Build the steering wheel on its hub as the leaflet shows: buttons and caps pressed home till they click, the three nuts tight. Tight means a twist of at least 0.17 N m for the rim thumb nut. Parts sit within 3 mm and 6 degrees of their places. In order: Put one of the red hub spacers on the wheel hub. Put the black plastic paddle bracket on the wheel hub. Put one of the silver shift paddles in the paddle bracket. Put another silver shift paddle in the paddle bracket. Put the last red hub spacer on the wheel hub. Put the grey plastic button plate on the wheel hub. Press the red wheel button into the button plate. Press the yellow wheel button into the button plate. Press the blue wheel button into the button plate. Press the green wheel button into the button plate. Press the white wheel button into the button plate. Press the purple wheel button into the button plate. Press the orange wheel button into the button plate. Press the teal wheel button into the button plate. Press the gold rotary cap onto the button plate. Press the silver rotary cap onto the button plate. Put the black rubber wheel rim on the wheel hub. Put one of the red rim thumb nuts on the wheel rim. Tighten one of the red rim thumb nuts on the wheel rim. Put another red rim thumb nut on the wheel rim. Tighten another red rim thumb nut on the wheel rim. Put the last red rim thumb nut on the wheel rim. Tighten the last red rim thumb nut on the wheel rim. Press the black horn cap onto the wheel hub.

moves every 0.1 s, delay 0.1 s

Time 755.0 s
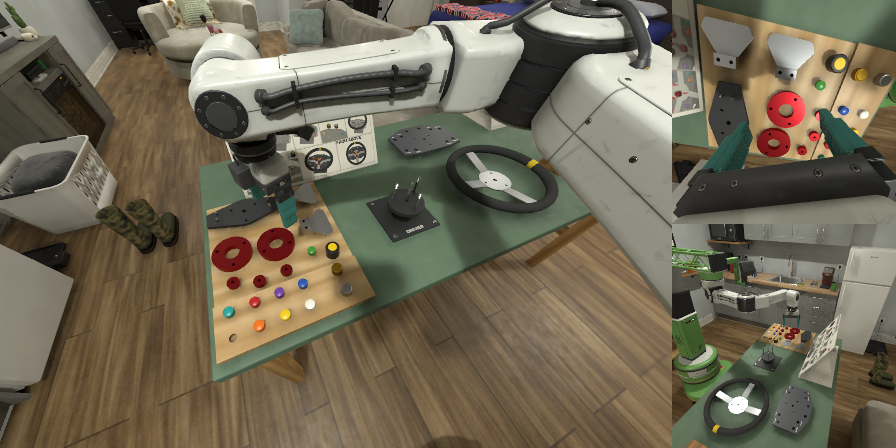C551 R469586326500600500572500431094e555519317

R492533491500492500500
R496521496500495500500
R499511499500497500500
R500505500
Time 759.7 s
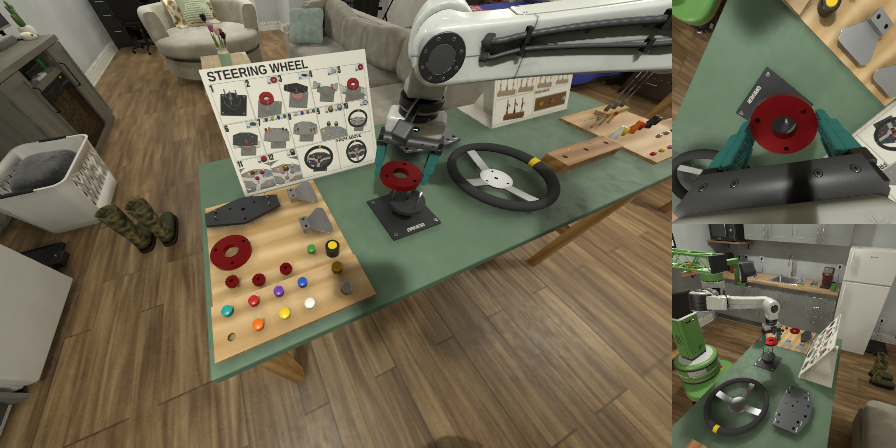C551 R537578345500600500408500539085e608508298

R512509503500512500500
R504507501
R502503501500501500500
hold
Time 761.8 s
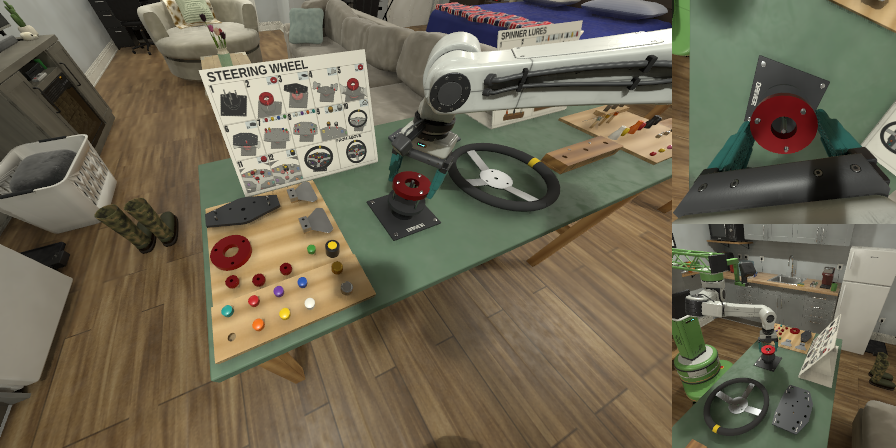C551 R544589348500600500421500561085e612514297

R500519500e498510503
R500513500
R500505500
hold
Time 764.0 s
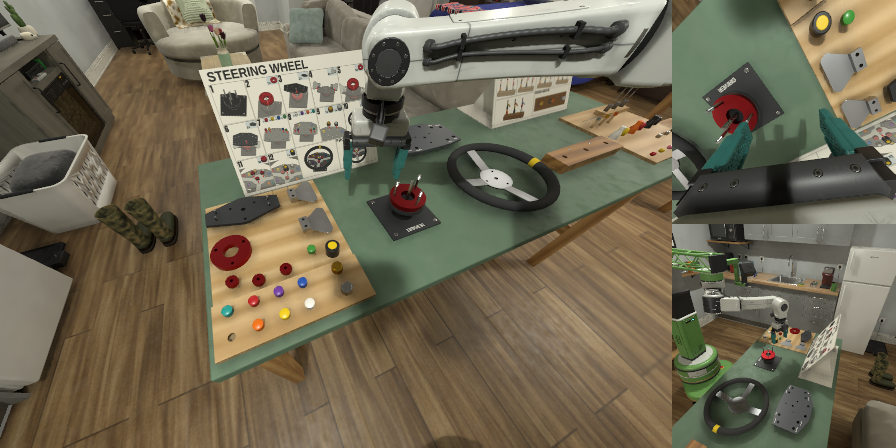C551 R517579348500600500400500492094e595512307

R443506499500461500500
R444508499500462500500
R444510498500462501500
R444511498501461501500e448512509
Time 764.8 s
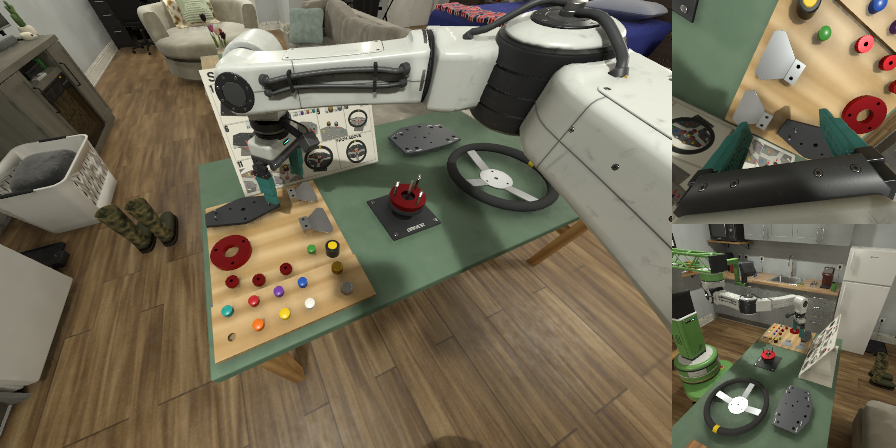C551 R469587346500600500465500406094e552521317

R445512499501462501500
R450513499501464500500
R458514500501467500500
R473514500500476501500
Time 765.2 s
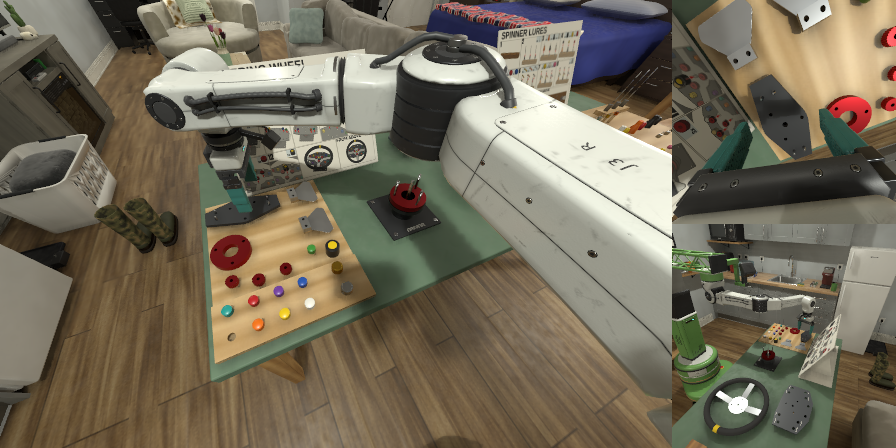C551 R447593346500600499518499402094e528527313

R489513500500485501500
R498508501501492501500
R499504500501496500500
hold
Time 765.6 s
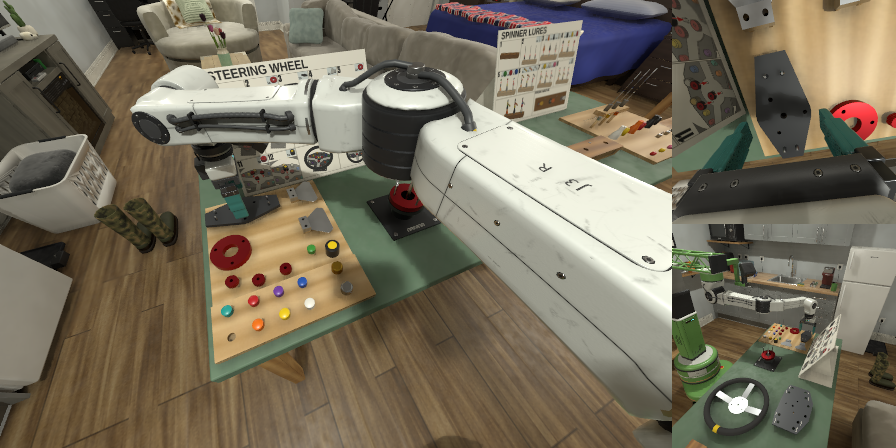C551 R442597346500600499537500407094e520531310

hold
hold
R500505500
R500511500
R500516500e500506498
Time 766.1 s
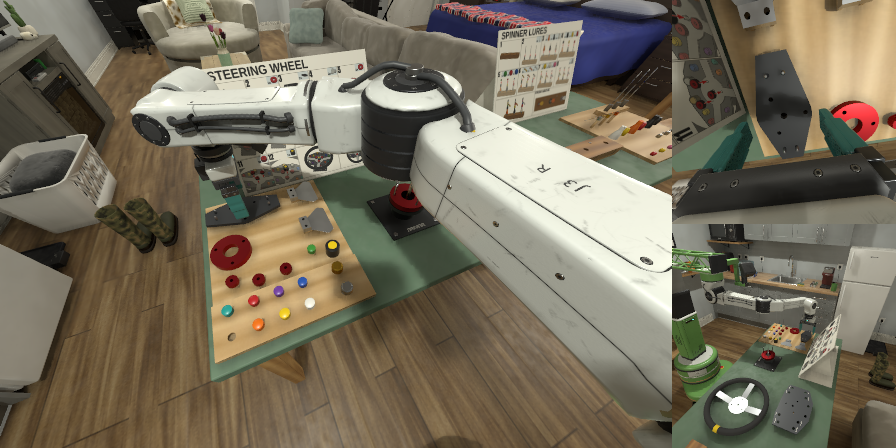C551 R442598346500600500538500408094e520532310

R500516500e498506498
R500515500e498506498
R500513500
R501506500
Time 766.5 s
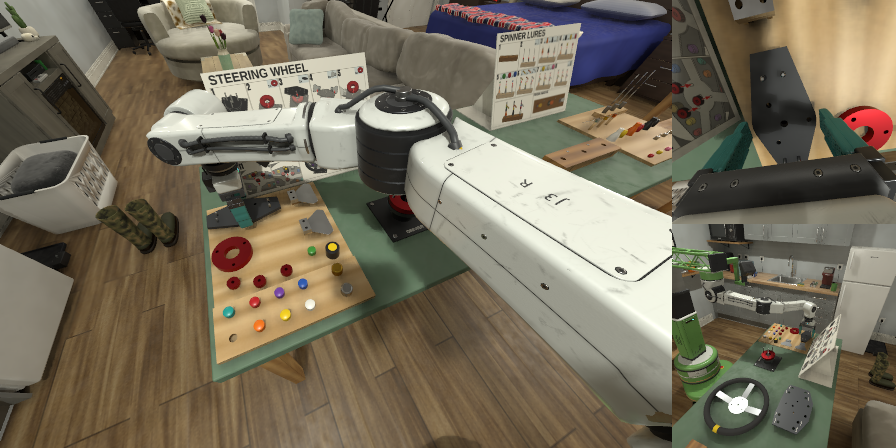C551 R442607346500600500538500408094e519537309

hold
hold
R500499500500499500483
hold
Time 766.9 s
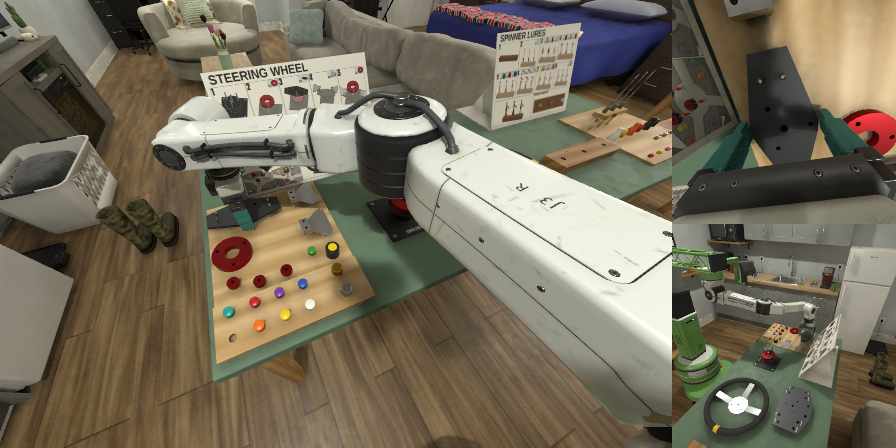C551 R442609346500600500538500408094e519537309

hold
hold
hold
hold
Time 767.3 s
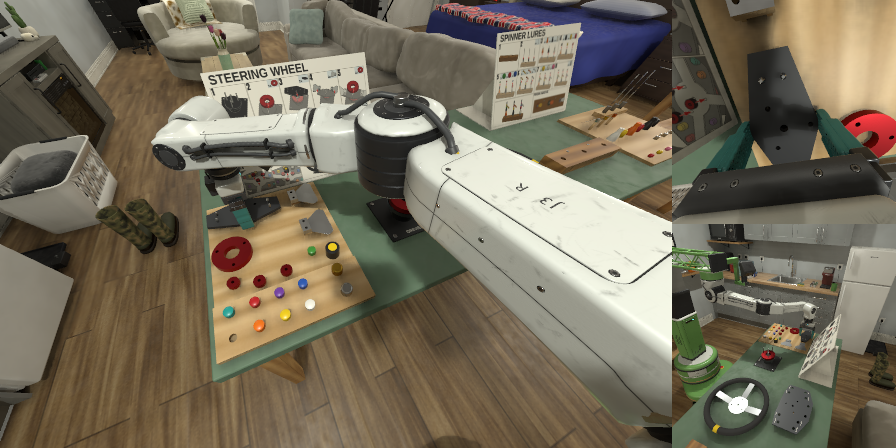C551 R442608346500600500539500408087e519537309

R500498500
R500490500
R502480500
R513468500
R525463500e533477513
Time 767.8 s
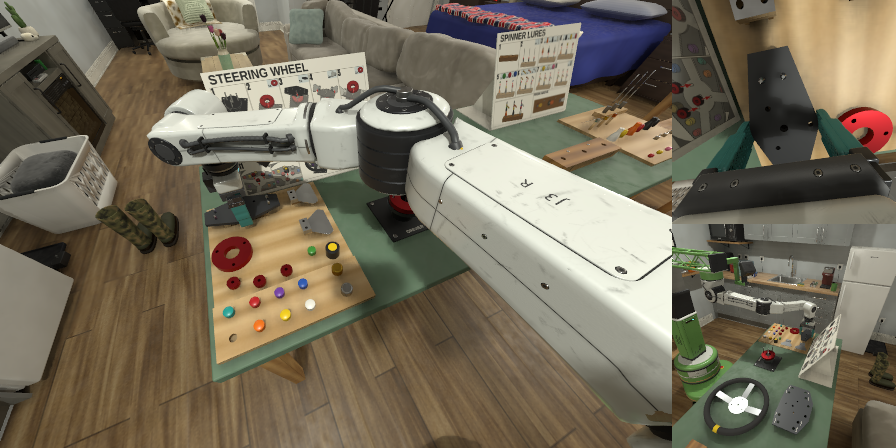C551 R442606346500600500539500408087e520536309

R540466501e547479516
R549473501
R555477502e557485511
R555479501e558484506
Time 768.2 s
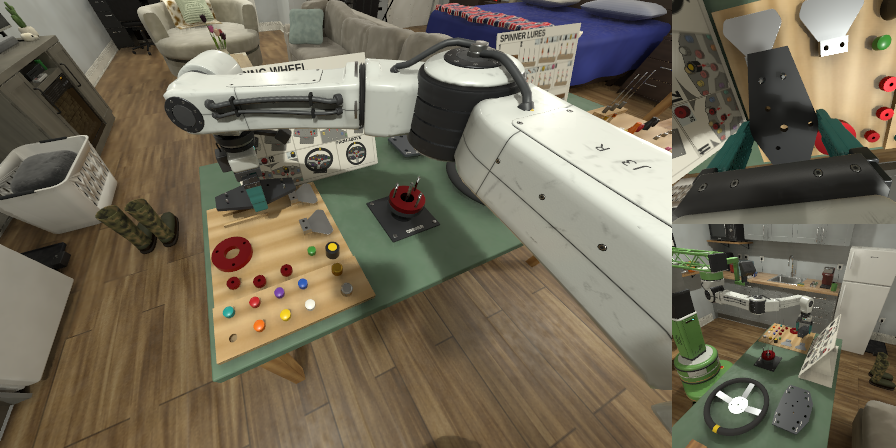C551 R457591346500600500539501408087e537528315

R556480500e555486503
R556482501e555488499
R557486501e556489495
R558488501e555491492
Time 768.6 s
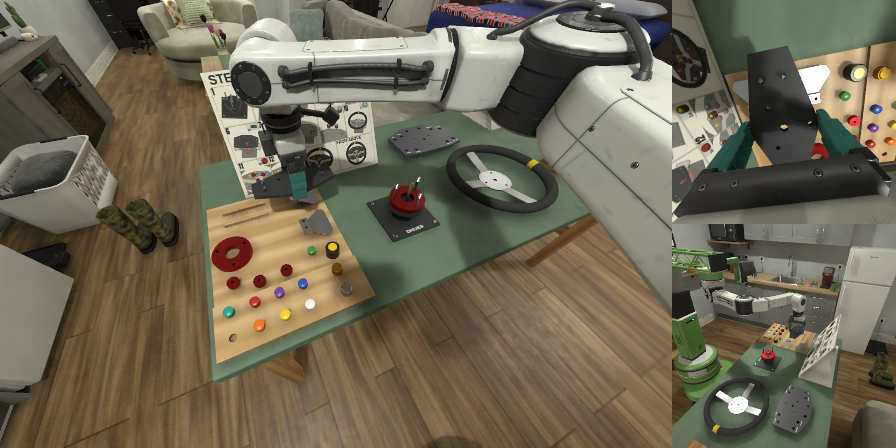C551 R480583347500600500539501408087e561522317

R559492501e554494489
R559496501e553497486
R559499501500501500500e550499484
R559499501e549499481
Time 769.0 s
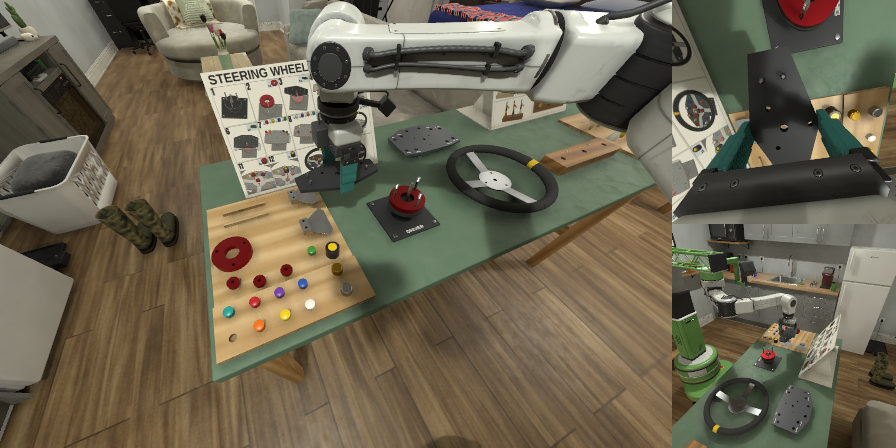C551 R501580347500600500539500408087e584519313

R559500501e546499479
R558500501e542500478
R555500501e537501478
R549501501e532502479
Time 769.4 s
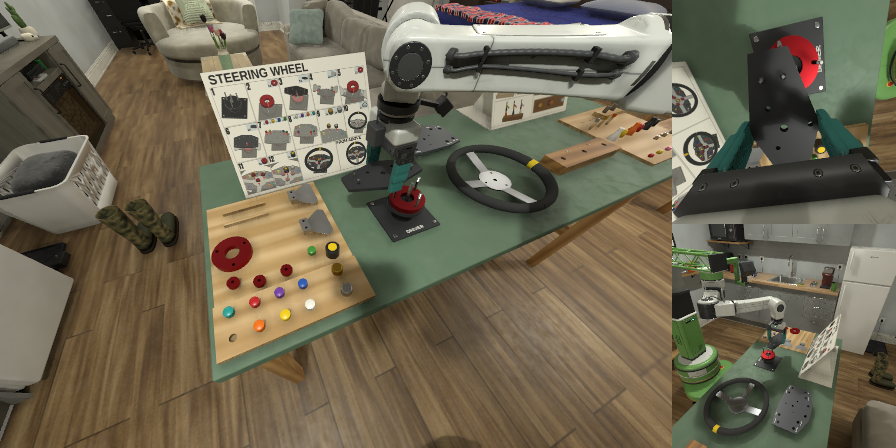C551 R526580348500600501538501408087e604519304

R532506501e520502486
R516509501e510505493
R506508500e502505499
R503504500
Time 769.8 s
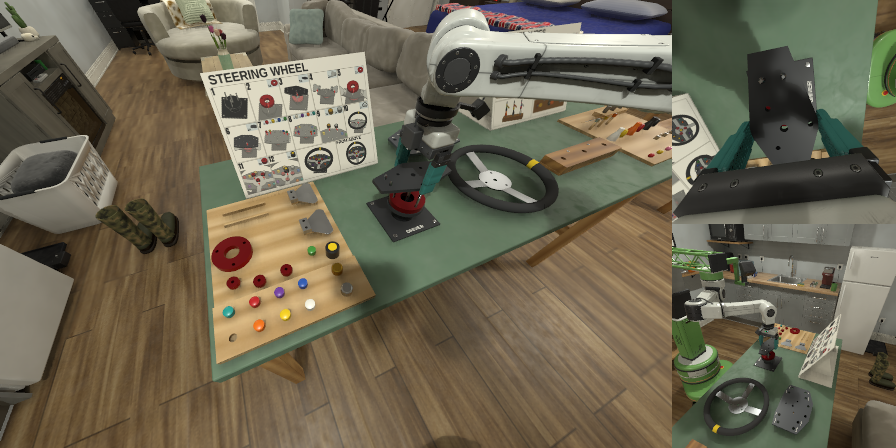C551 R543582348500600500538500408087e613520297

hold
hold
hold
R500500500
R500502499
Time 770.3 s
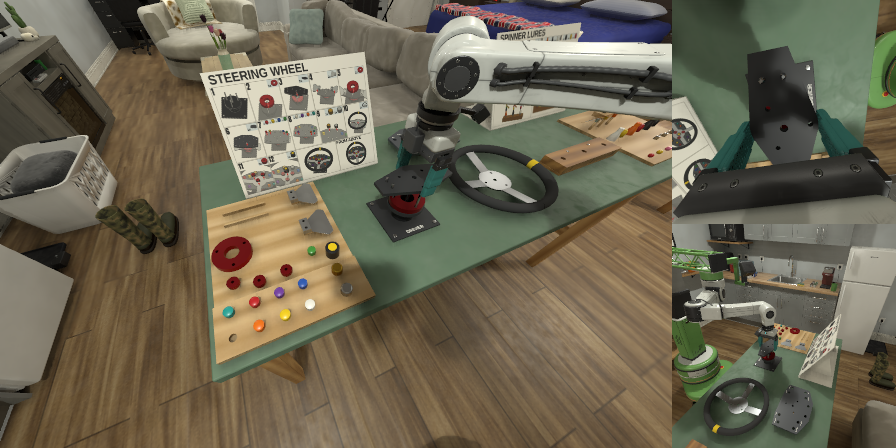C551 R544583348500600500538500408087e614521297

R499504499499499500500
R499505499
R500505500
R501505500
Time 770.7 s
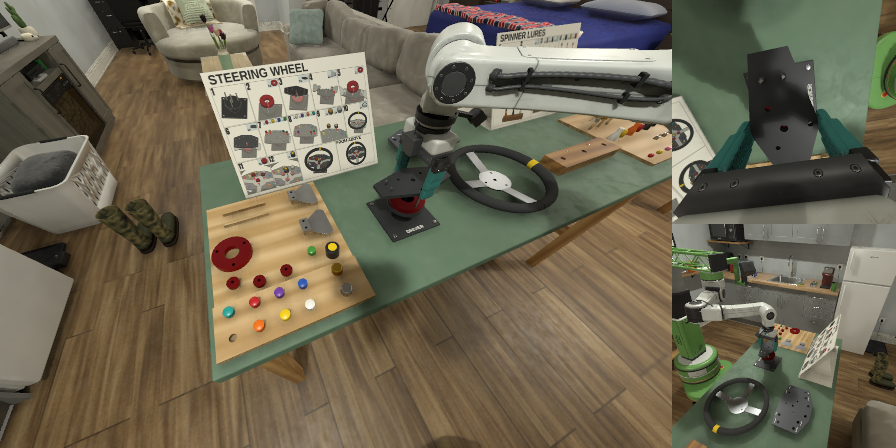C551 R544585348500600499539500408087e613522297

R500505500
R500505500
R500503500
hold
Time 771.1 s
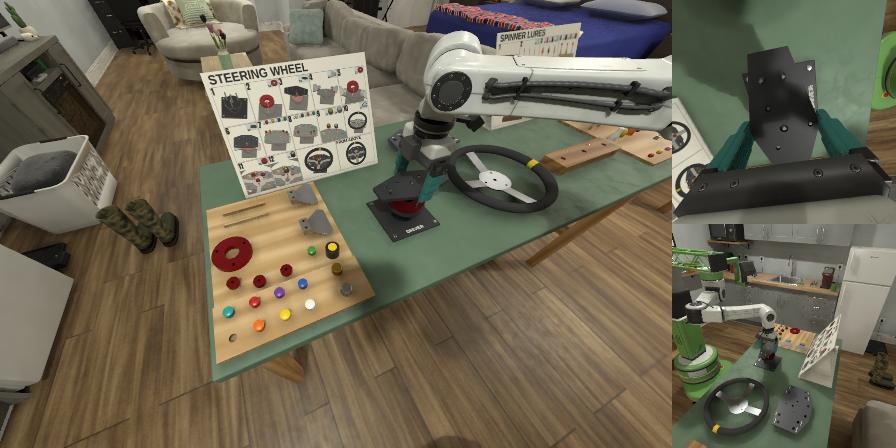C551 R544587348500600499539500408087e613524297

hold
R500505500
R500512500
R500517499
R500517499
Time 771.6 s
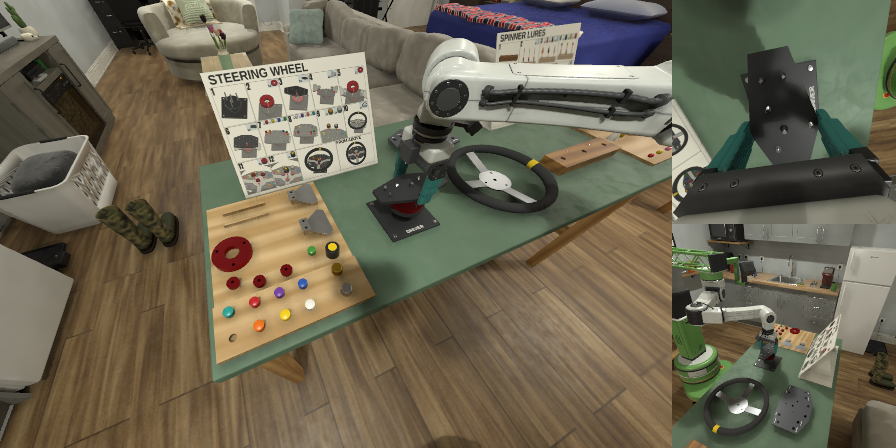C551 R544590348500600499539500408087e613526298

R500514499e501506500
R500508500e500502501
R500504500
R500501500
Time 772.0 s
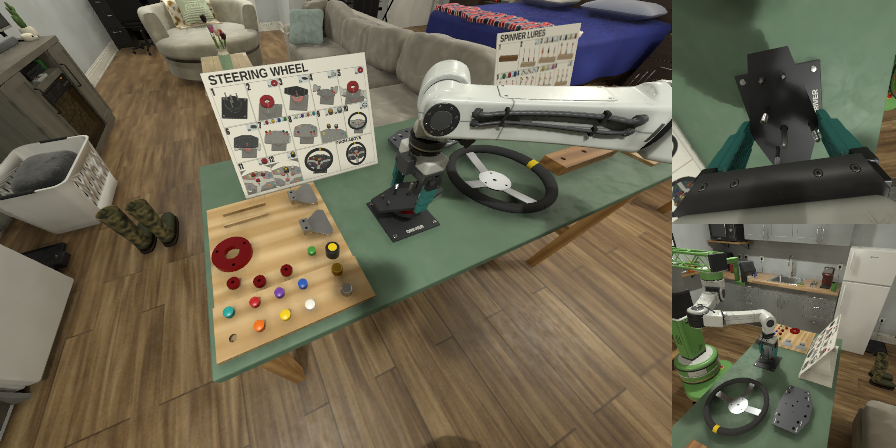C551 R544596348500600500539500408087e613529298

hold
hold
R500500500500500500514
hold
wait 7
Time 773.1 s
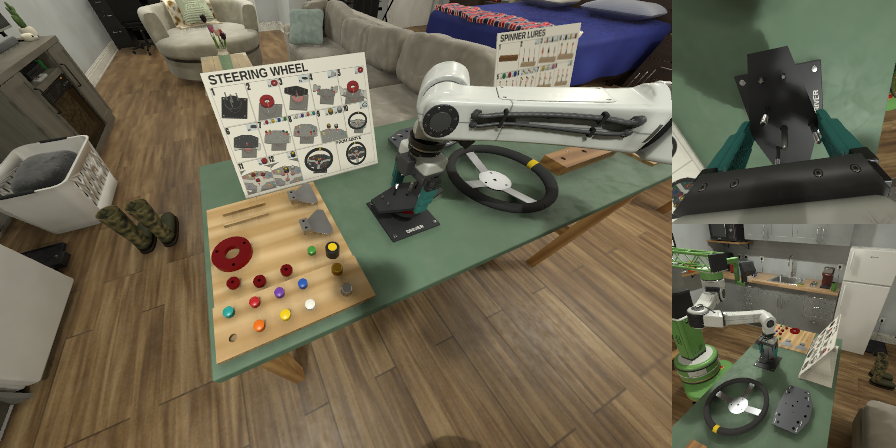C551 R544597348500600500539500408091e613529298

hold
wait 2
R500491500
R500481500
R498468499
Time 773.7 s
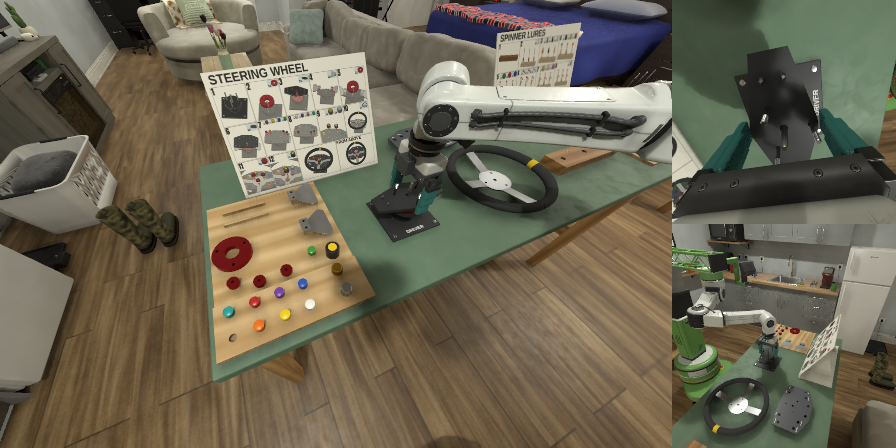C551 R544597348500600499539500408094e613528298

R493462498e498476500
R477468495e487479508
R460481491500500500460e477487515
R450493489e469495520
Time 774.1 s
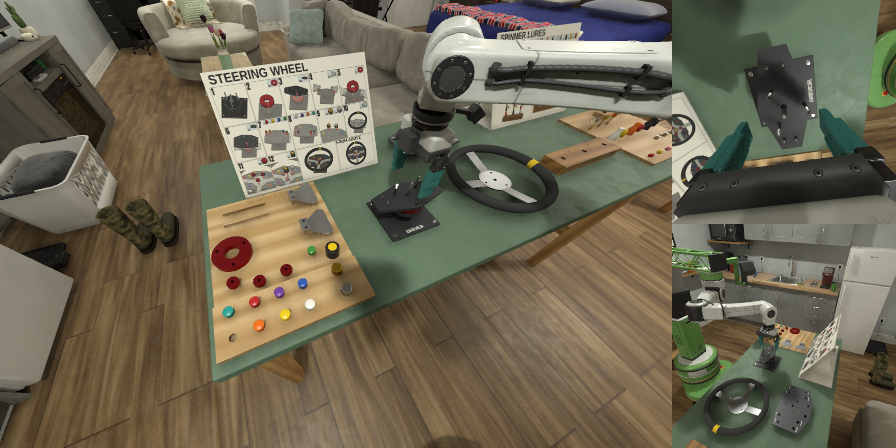C551 R540582347500600500539500408094e611520299

R448499488e465500521
R447503488e463501520
R447505487500501500500e461503519
R449508488e460504517
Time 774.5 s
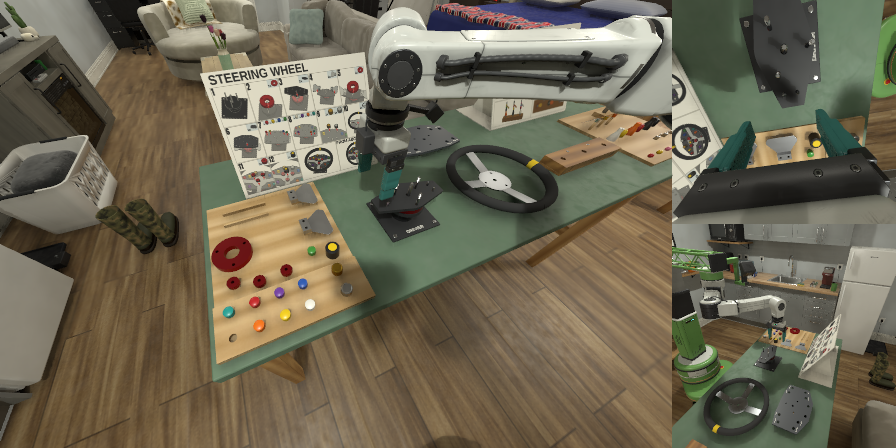C551 R518581343500600500539500408081e597519307

R449512488e460506515
R450517489
R452520489
R458523490
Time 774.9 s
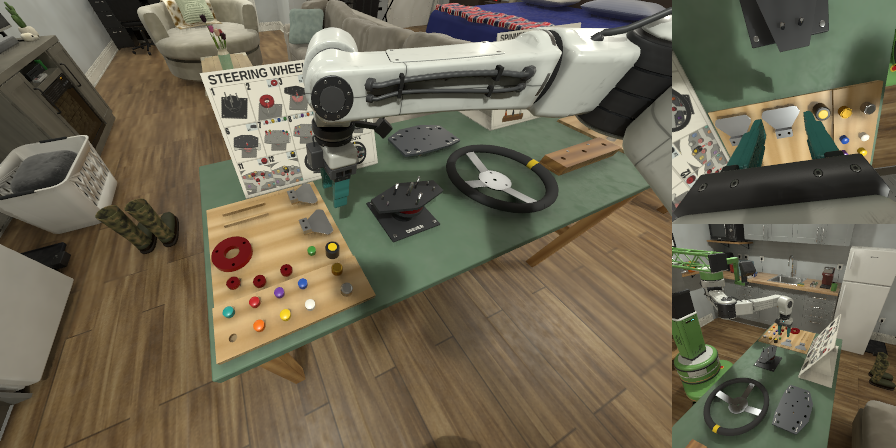C551 R497586338500600500538500408054e579522314

R465523492e467514506
R478520495e479511503
R490516497e492507502
R498510499e498505500
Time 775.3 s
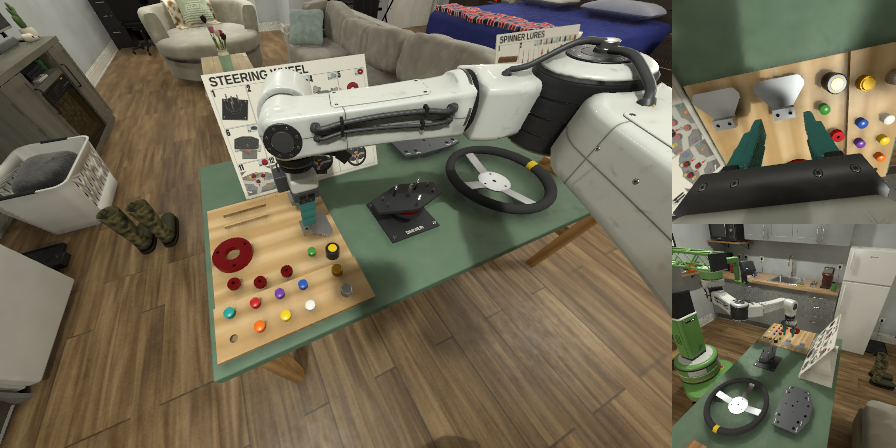C551 R482596334500600500538499408054e566529317

R500503500e500501501
R500501500e500501500
Re500502500
hold
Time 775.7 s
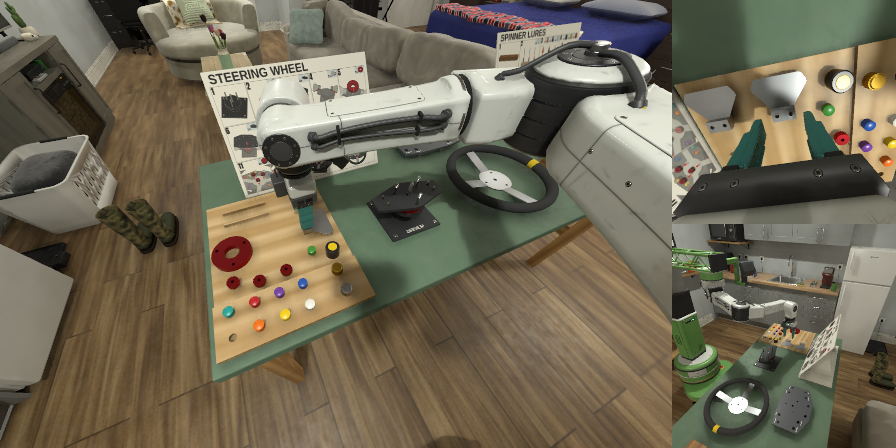C551 R482598334500600500538500408054e565529317

hold
hold
R500505500
R500510500
